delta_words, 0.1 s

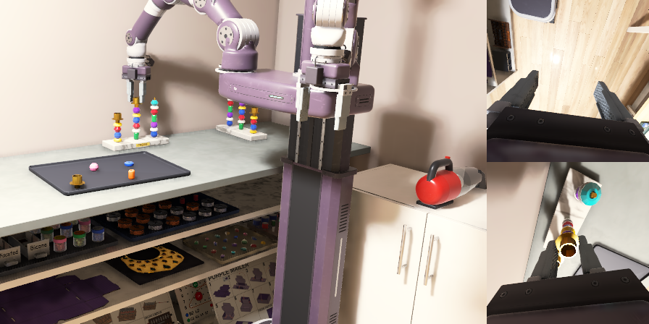R -381 354 2109, 0 100 -1, 97 -1 -26, 36. L 179 225 1200, 0 100 0, 69 0 -72, 94. Base. Camera 534, 1 26 96, 100 -5 0

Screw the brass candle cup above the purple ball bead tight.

R right 1 tipaway 0 L right 0 B500500500
